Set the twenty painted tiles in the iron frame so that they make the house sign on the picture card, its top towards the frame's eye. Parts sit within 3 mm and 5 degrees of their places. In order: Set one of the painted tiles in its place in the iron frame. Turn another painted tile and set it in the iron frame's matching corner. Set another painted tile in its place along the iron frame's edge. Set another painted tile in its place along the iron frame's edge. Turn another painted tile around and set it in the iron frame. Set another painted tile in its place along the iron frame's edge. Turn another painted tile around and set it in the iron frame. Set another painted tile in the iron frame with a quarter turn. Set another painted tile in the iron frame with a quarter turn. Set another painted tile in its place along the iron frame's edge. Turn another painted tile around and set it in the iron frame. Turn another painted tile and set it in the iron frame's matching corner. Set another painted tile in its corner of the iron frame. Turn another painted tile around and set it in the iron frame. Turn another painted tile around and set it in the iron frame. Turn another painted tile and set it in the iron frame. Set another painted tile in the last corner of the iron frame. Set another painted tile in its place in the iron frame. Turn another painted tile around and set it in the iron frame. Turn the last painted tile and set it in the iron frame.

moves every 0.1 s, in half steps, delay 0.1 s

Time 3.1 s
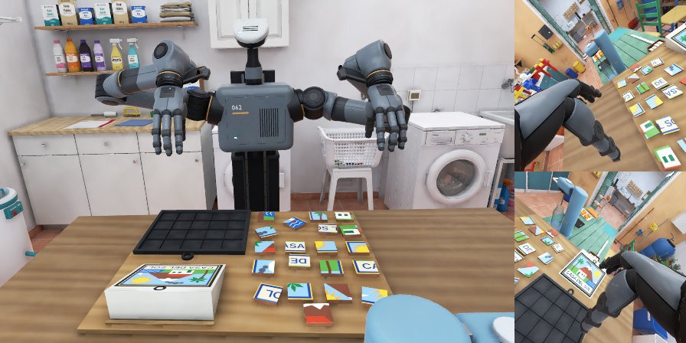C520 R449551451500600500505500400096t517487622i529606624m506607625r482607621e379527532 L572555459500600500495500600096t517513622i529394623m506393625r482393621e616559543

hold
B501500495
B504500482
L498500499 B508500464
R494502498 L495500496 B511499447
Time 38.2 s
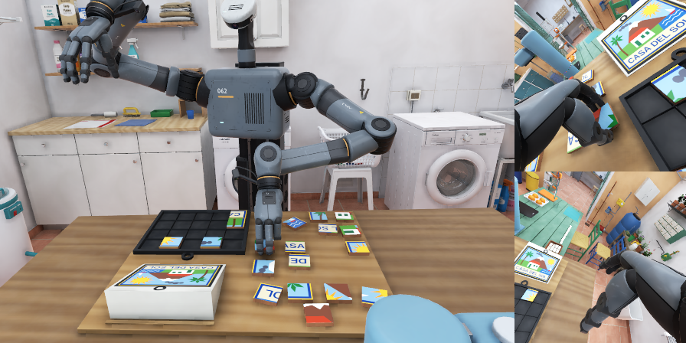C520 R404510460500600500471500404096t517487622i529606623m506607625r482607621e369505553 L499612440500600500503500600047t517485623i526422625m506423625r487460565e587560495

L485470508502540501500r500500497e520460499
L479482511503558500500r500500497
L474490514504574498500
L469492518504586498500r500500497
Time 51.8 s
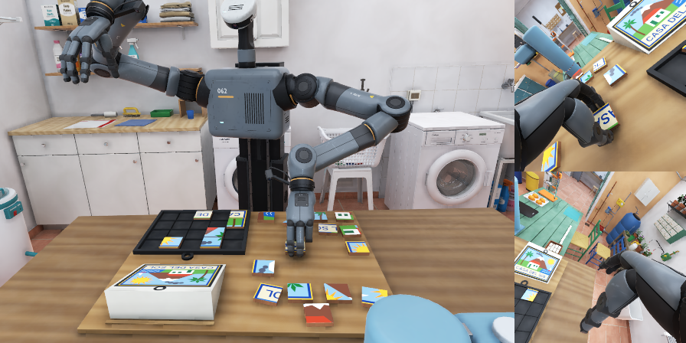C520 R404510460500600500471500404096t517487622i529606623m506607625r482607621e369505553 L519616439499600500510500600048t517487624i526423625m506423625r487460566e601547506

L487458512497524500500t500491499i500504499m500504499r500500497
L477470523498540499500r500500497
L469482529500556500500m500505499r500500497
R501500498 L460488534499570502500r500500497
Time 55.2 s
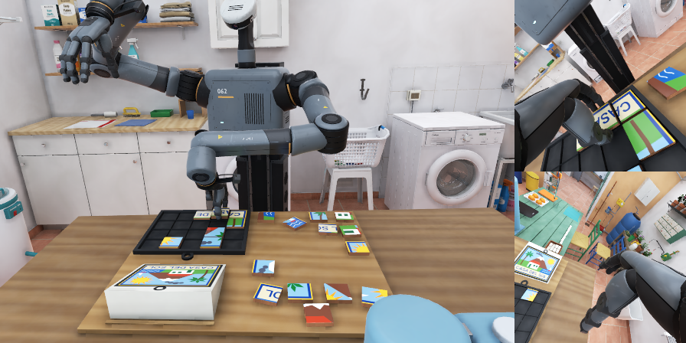C520 R404510460500600500471500404096t517487622i529606623m506607625r482607621e369505553 L468614485502600508495508400047t516486623i526423625m506423625r486457556e546555474

L500502500498500499500t500501500m500499500
L500500500t500502500i500498500m500498500
L500486500t500502500i500497500m500497500
L500470500t500503500i500496500m500495500
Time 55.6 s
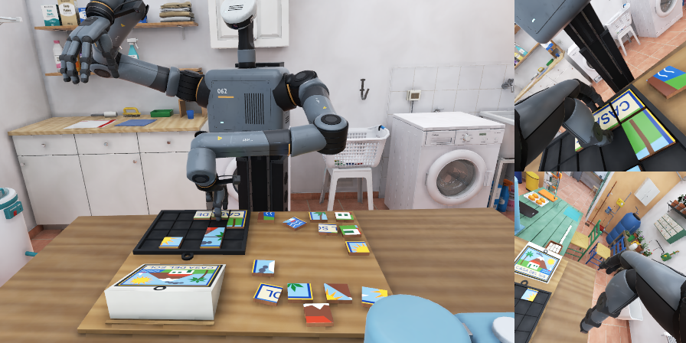C520 R404510460500600500471500404096t517487622i529606623m506607625r482607621e369505553 L468614485502600508495508400050t516488623i526421625m506421624r486457556e546554473

L507470498500490500500i500496500m500496500r500501504e520478496
R503498500 L518480500500478500500r500503506e540484500
L531486498500464500500r500503507
L540490497499452502500r500501505
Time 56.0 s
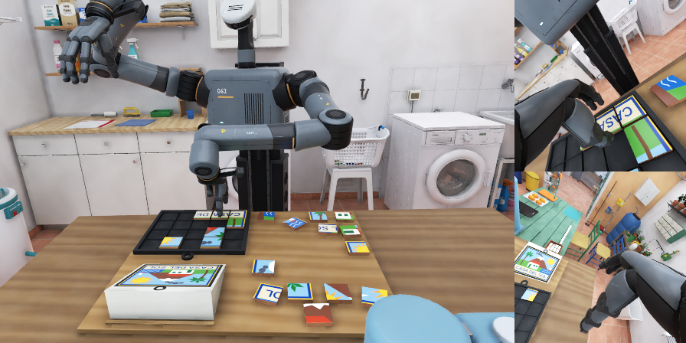C520 R404510460500600500471500404096t517487622i529606623m506607625r482607621e369505553 L470609485502600507506507400057t516490623i527417625m506417624r487459561e554551474

L551492497497438500500r500500504
L559496496496428499500
L562498496496422499500r500500502
L562498499497422500500e615450566
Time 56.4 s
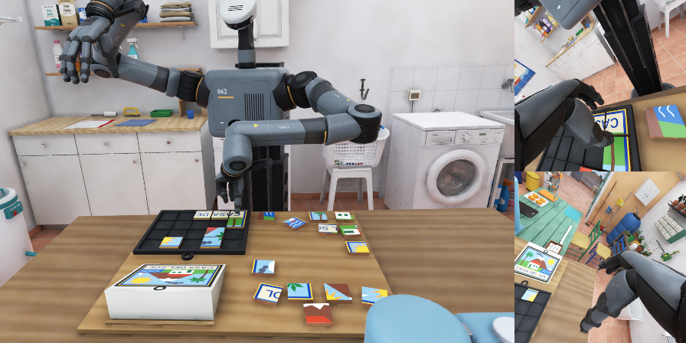C520 R405510460500600500471500404096t517487622i529606623m506607625r482607621e369505552 L483607484499600504559504419057t516490623i527417625m506417624r487460566e579546483

L561500498498422499500
R499500502 L556502496497426497500
L540502497498450499500
L523502499498472499500
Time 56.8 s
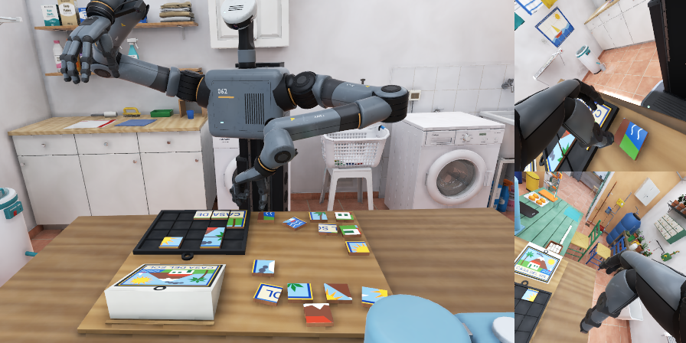C520 R405510460500600500471500404096t517487622i529606623m506607625r482607621e369505553 L494608484499600502589502455057t516490623i527417625m506417624r487460567e596535497

L513502498498482499500
R497502497 L511504499500484500500
L513502498500484500500
Re500498500 L511502502500486500500e516512522
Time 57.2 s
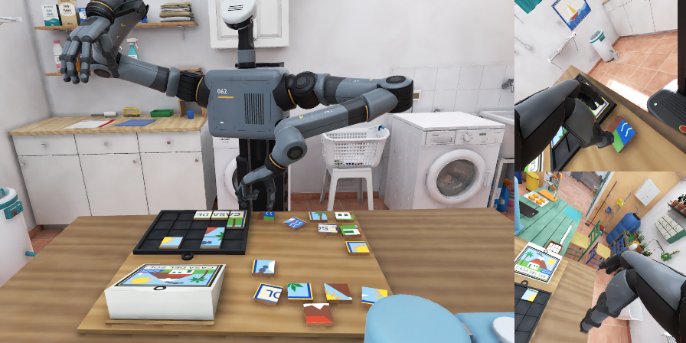C520 R404510460500600500471500404096t517487622i529606623m506607625r482607621e369505553 L497608483499600501595502469057t516490623i527417625m506417624r487460567e599532501

L511504502500486500500e522548535
L505506510501490498500e520594544
R503500500 L506506505501490498500e511628557
L508504499498488499500e496652577
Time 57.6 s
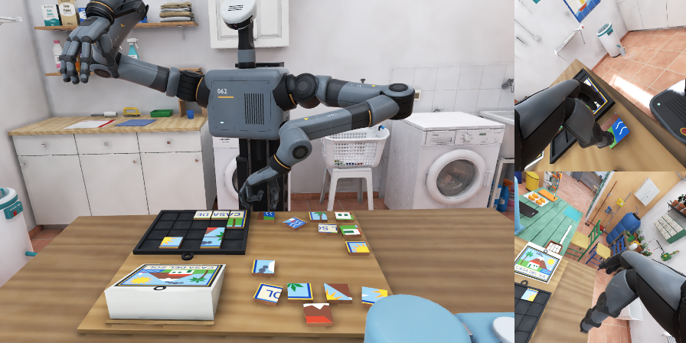C520 R404510460500600500471500404096t517487622i529606623m506607625r482607621e369505553 L498609484499600501597502477057t516490623i527417625m506417624r487460567e603550511

L508504499497488500500e468676594
L514506499500484497500e439674606
L517512499501484496500e444614582
L510516501500490497500e470550546
